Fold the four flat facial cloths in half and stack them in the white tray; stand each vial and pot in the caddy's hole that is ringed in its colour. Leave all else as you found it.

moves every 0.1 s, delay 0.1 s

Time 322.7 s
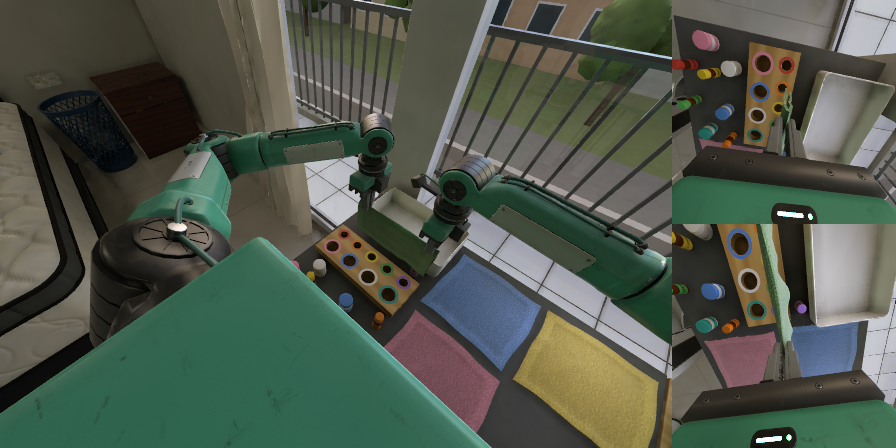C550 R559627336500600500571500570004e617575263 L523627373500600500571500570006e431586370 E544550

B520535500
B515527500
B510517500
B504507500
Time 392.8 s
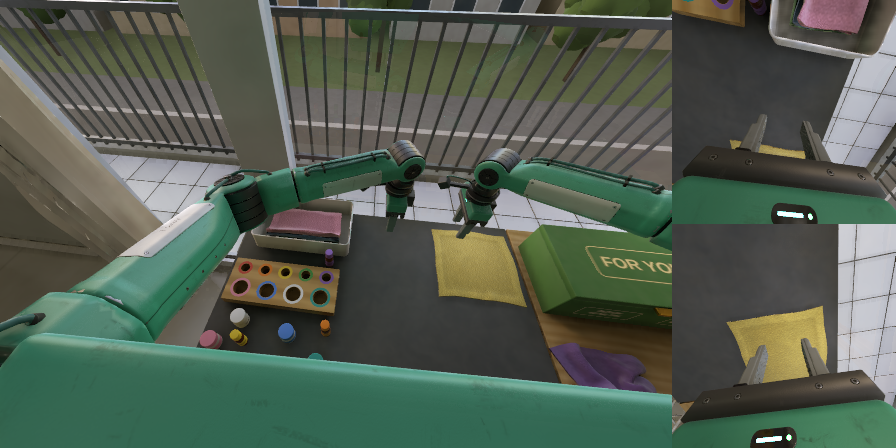C552 R591644359500600500514500599050e645568286 L541644366500600500514500599050e452592335 E505552

hold
hold
hold
hold
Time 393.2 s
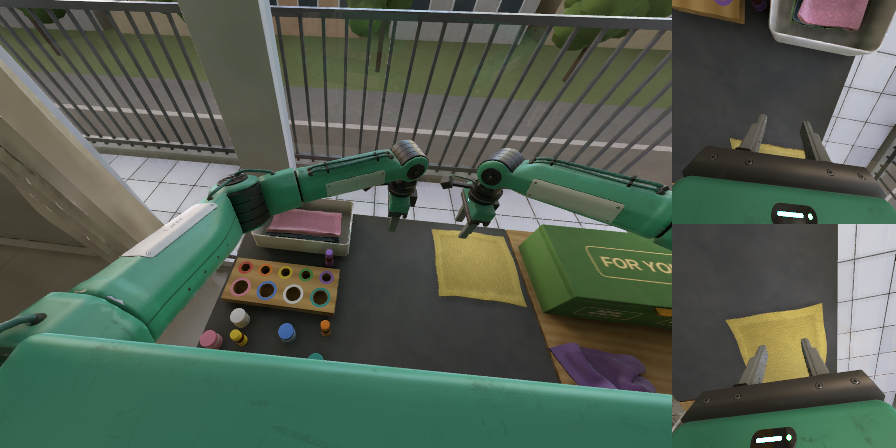C552 R592644358500600500514500599050e646568286 L542644366500600500514500599050e453592335 E505552

R497500499 L497500499
Re497497505
hold
R499498500
hold
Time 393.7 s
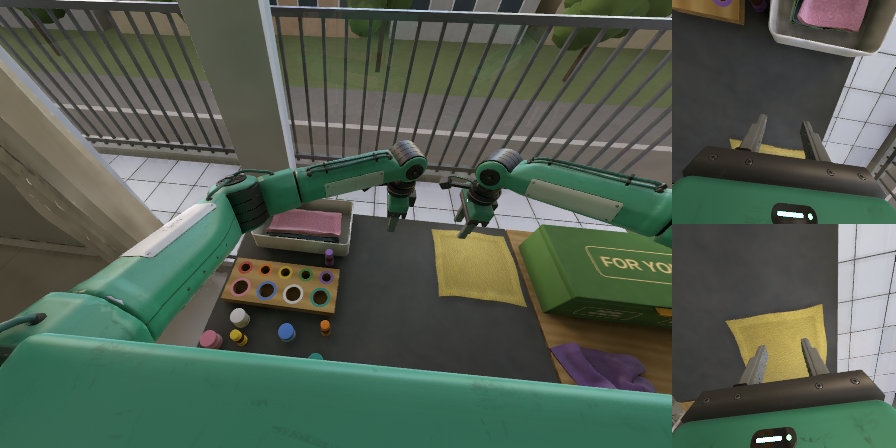C552 R591644359500600500514500599050e646567287 L541644366500600500514500599050e453592335 E505552

hold
B499493500
B496481500
B493468500
B491456500
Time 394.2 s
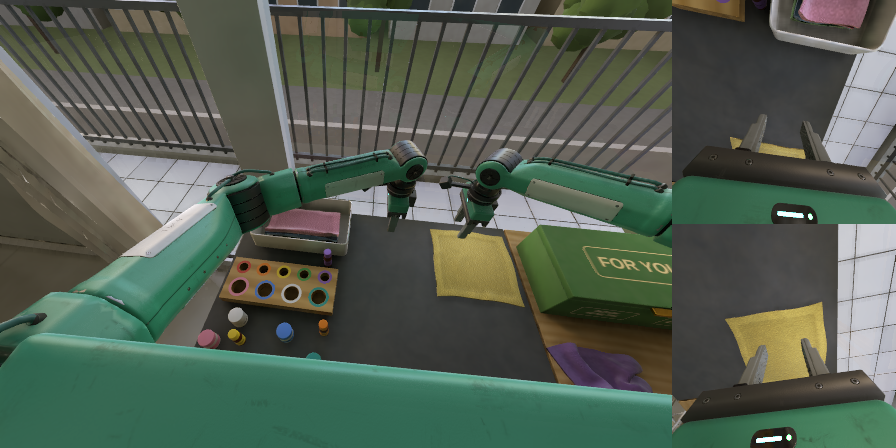C552 R592644358500600500514500599050e647567286 L542644366501600500514500599050e455592335 E505552

B489447500
B488442501
B489442501
B490445500
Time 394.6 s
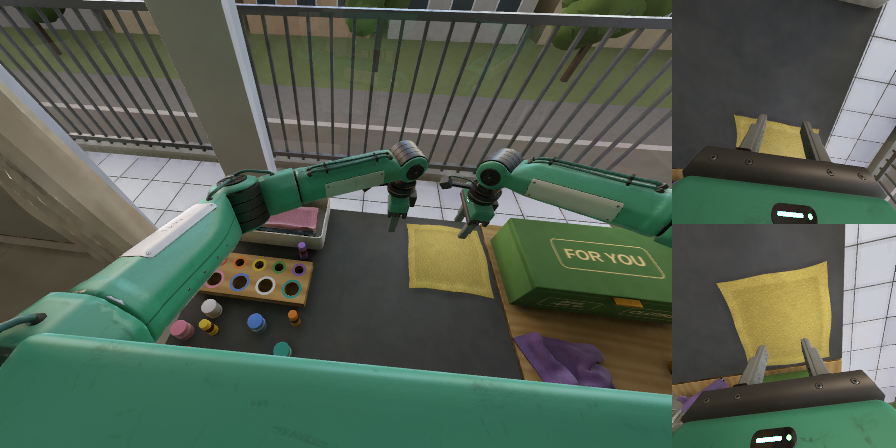C552 R591645358500600500514500599050e646567286 L541644366500600500514500599050e453592335 E505552

B490452499
B492463500
B495476500
B498489500
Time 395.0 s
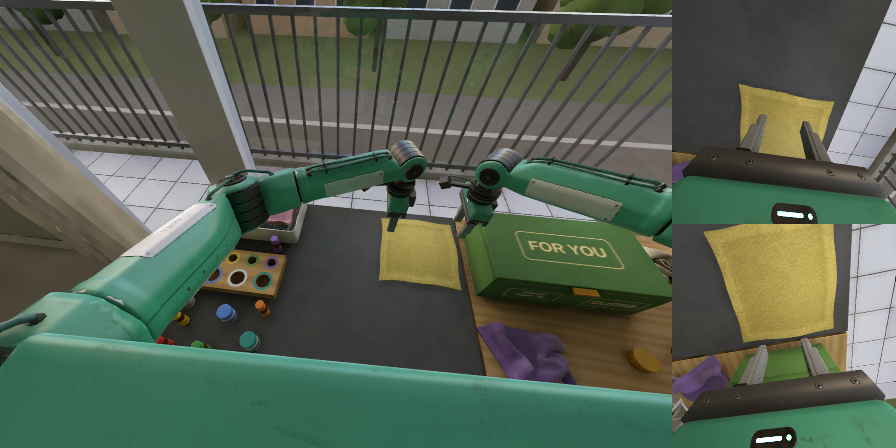C552 R590645359500600500514500599050e644567287 L540644366500600500514500599050e451592336 E505552

hold
hold
hold
hold
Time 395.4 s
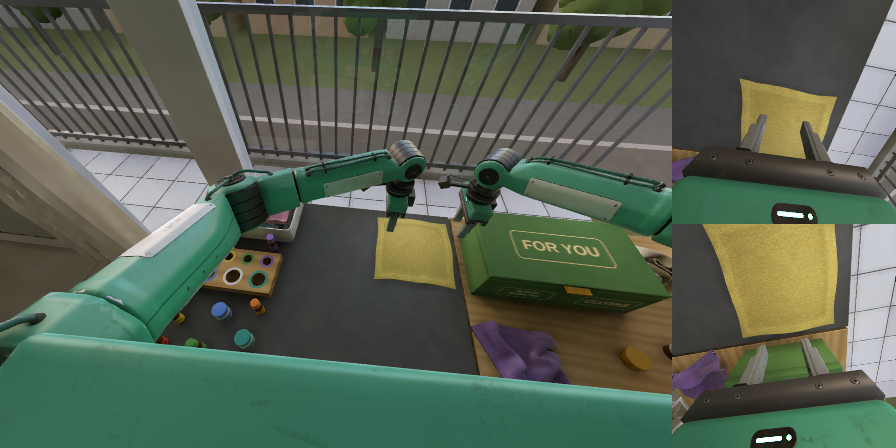C552 R591644359500600500514500599050e646567287 L541644366500600500514500599050e452592335 E505552

hold
hold
hold
R498505499 L499505499
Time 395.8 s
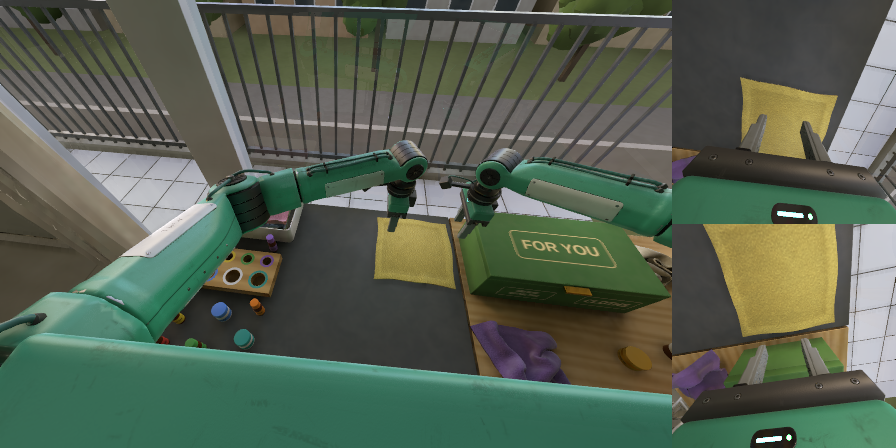C552 R591645359500600500514500599050e645567287 L541644366500600500514500599050e452592335 E505552

R499512499 L500513499
R499521499 L500522499
R498526499 L500527499
R497529498 L499530499500501500500
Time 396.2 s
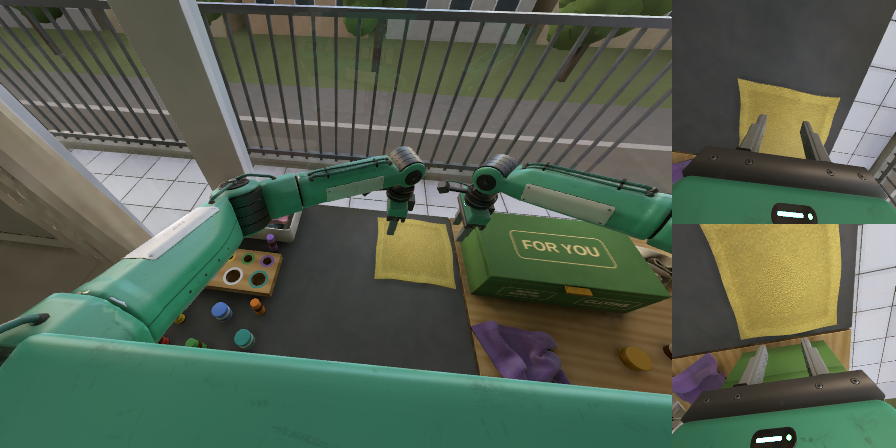C552 R591650359500600500514500599050e645569287 L541650366500600500514500599050e453595334 E505552

R497527499500501500500 L499528499
R498523498 L499523498
R498516498 L500516499
R499507499 L500508499
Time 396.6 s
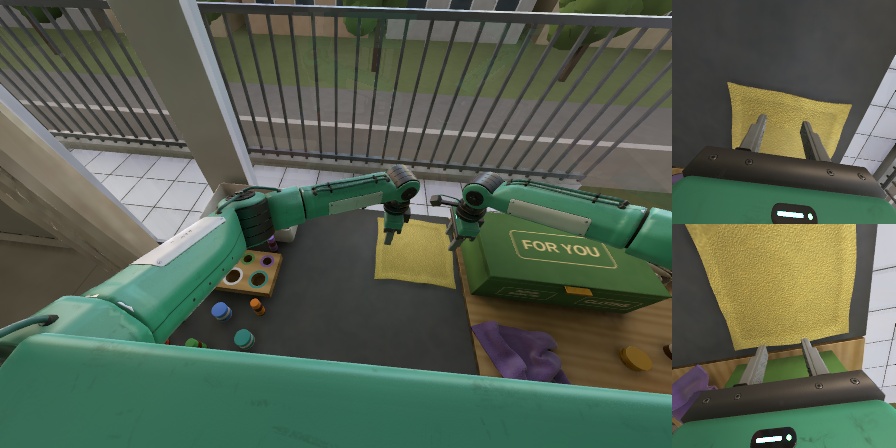C552 R590662358500600499515501599050e643575289 L541662366500600500515500599050e455600331 E505552

hold
hold
hold
hold
hold
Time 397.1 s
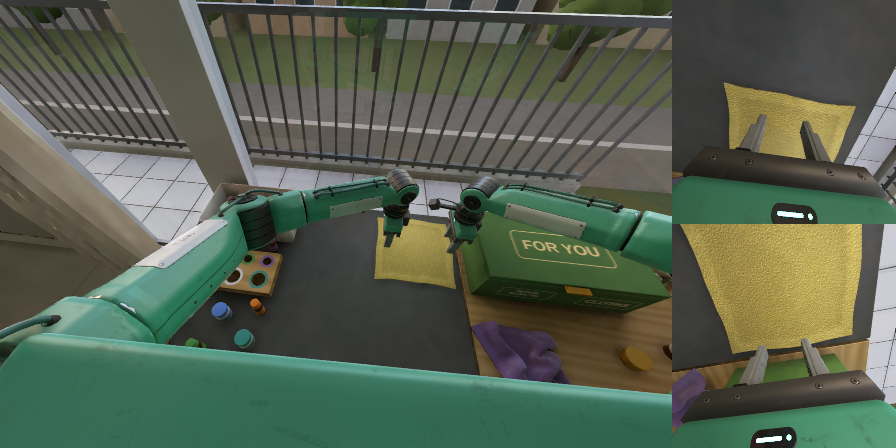C552 R590664358500600500515500599050e642576289 L542664366500600500515500599050e455601331 E505552

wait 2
R500503500 L499502500
R501508501e496501505 L500507501
R502513502 L500514503
R503516503 L499517504
R503519502 L499518503
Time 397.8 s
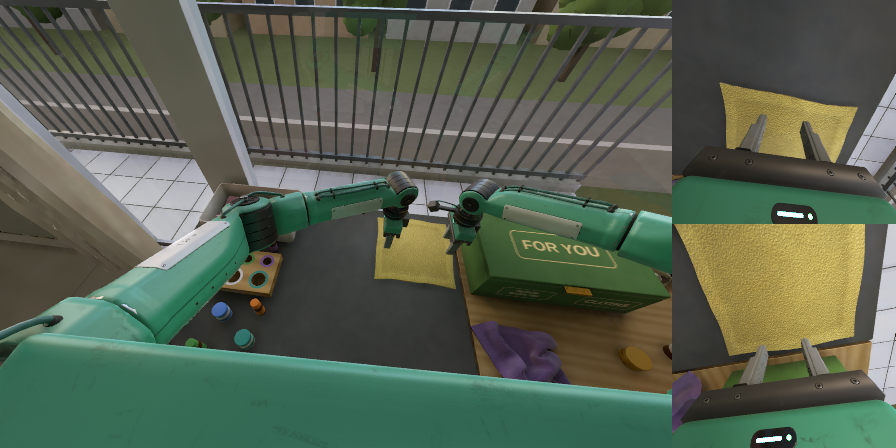C552 R591668359500600500515500599050e641576290 L542668367500600500515500599050e456602330 E505552

R502518502 L500518503
R501516501 L500517502500501500500
R501514501501501500500 L499515501
R500511500 L499512499
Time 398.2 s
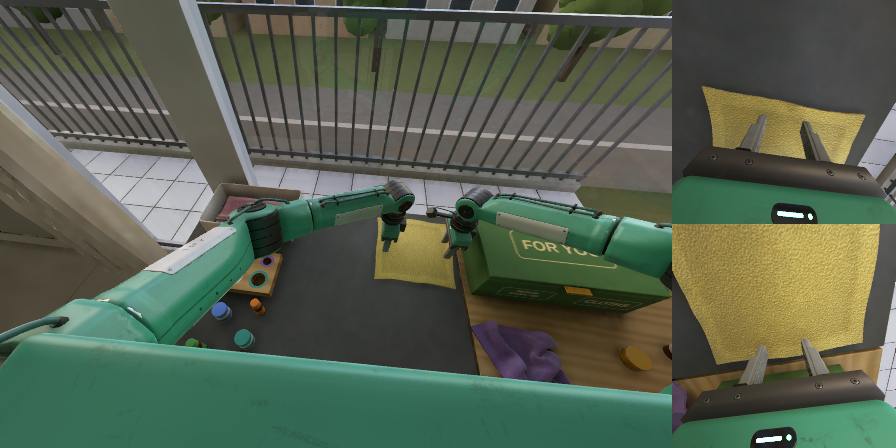C552 R592676360500600500515500599050e639581291 L542676368500600500516500599050e459605328 E505552

R499509499 L499509498
R499507499 L499507499
R499504500 L499505499
R499503500
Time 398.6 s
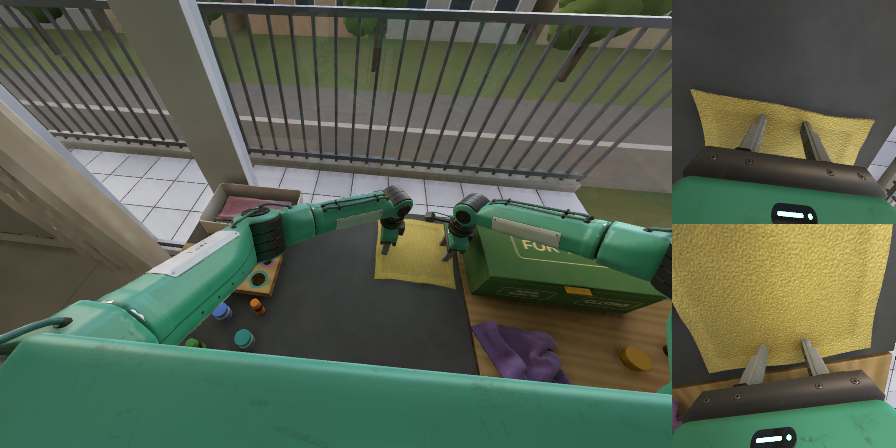C552 R592681360500600500516500599050e639583291 L542680369500600500516500599050e460607327 E505552

hold
hold
R499502499500500500493 L499504499499500500492
hold
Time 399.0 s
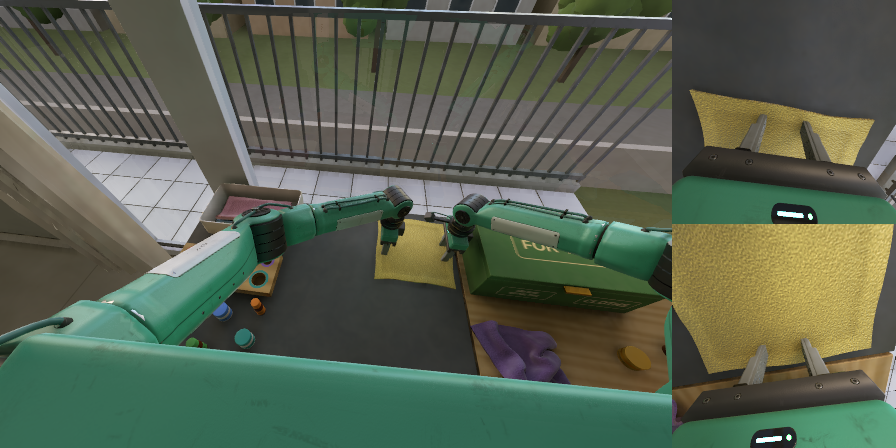C552 R593681361500600500516500599048e638583292 L542680369500600501516499599051e461607327 E505552

L499504499
hold
R500502500500500500493 L499504498499500500493
hold
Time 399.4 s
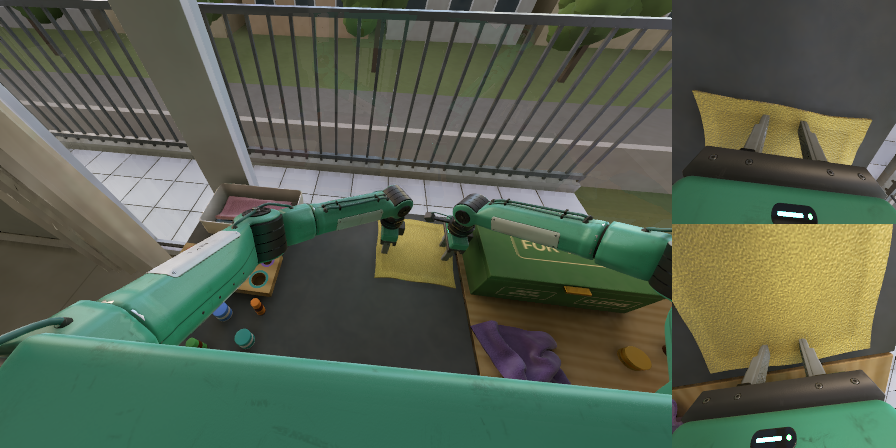C552 R592681361500600500516500599038e639583292 L542680369500600501516499599038e461607327 E505552

hold
hold
R499502499500500500493 L498504498499500500493
hold
hold
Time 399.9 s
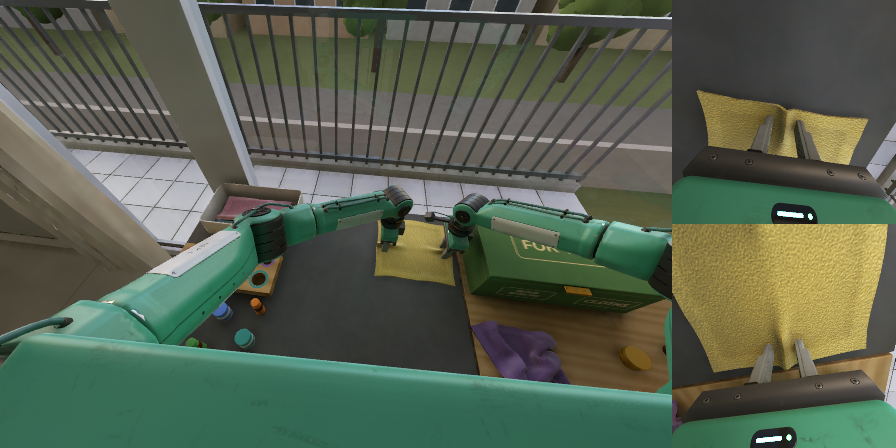C552 R592681361500600500516500599031e638583292 L542680369500600501516499599032e461607327 E505552

hold
R500502499500500499493 L498504497499500500493
hold
R500502499500500500500
hold
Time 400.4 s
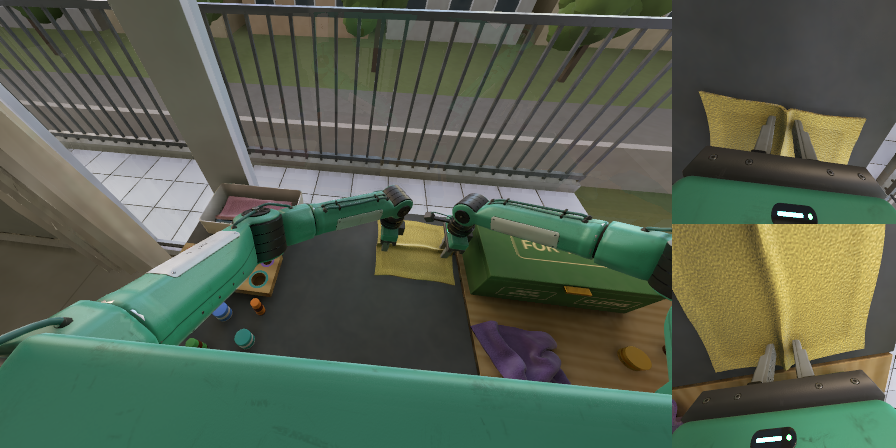C552 R592681361500600500516500599025e638583292 L542680369500600501516499599026e461607327 E505552

R500502499500500500493 L498504498499500500492
hold
hold
hold
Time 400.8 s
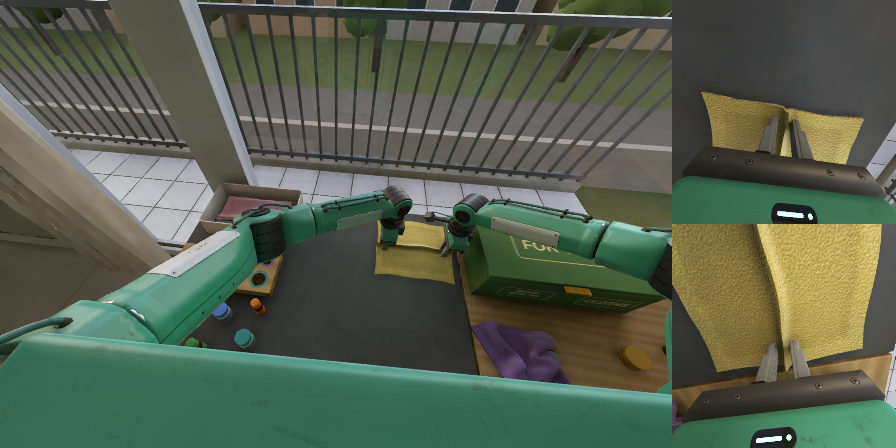C552 R592681361500600500516500599019e638583292 L542680369501600501516499599019e461607327 E505552

R499502499500500500493 L498504498499500500493
hold
hold
hold
R500502499500500500495 L498504497500500501494
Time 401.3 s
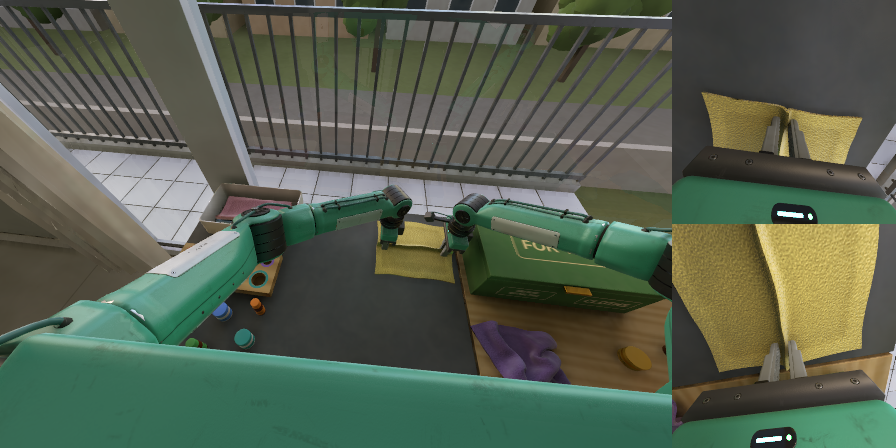C552 R592681361500600500516500599013e638583292 L542680369501600500516500599014e461607327 E505552

hold
L499504497499500500500
hold
hold
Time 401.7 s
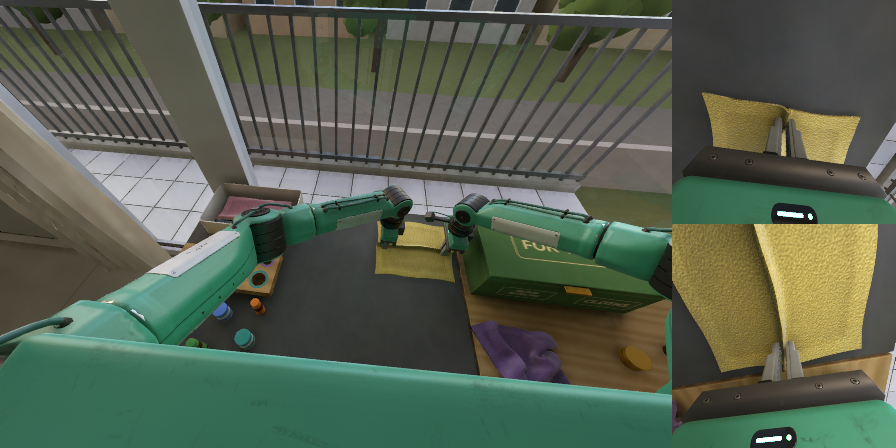C552 R592681361500600500516500599008e639583292 L542680369500600501516499599007e461607327 E505552

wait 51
R499498499 L498500497e501497502
R499494499 L498495497
R499488499500500499495 L498489498
R499480499 L498481499
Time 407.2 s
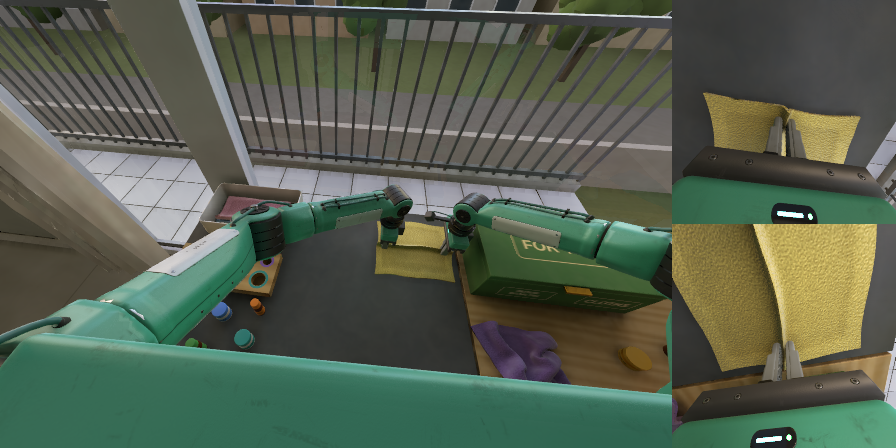C552 R592680360500600500516500599007e639583291 L542679369500600500516500599006e460605327 E505552

R498474499 L497475499
R498472498e504486500 L497472500
R498472499 L498471500
R499472499 L498471499
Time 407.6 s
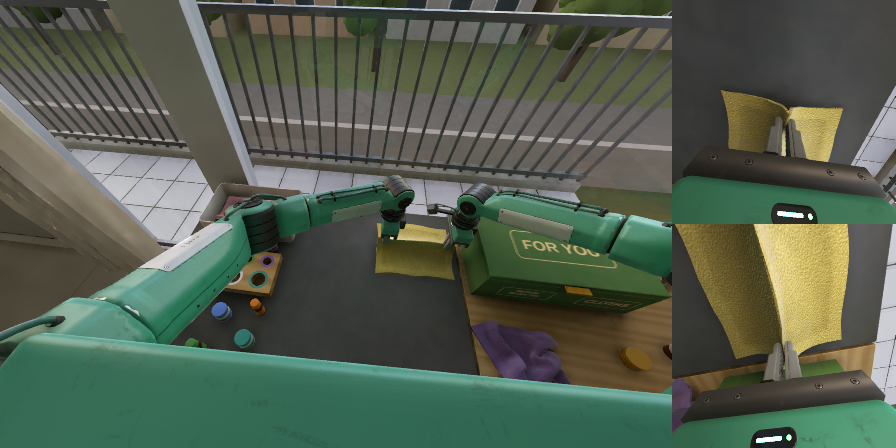C552 R592670360500600501516499599004e641578290 L541670369500600500516500599006e457602330 E505552

R499471499 L498471499
R498471499 L497471499
R498471500 L497471500
R498471499 L497472500
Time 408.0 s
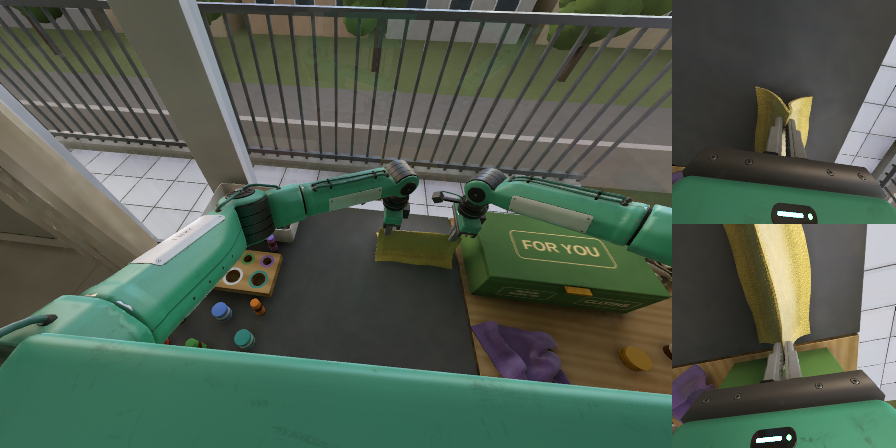C552 R591658360500600501516499599004e643573289 L541658368501600500516500599006e454598333 E505552

R497471499 L496472500
R494472500e499488504 L494472500
R490473501 L489473501
R485476502 L484475503e487486507
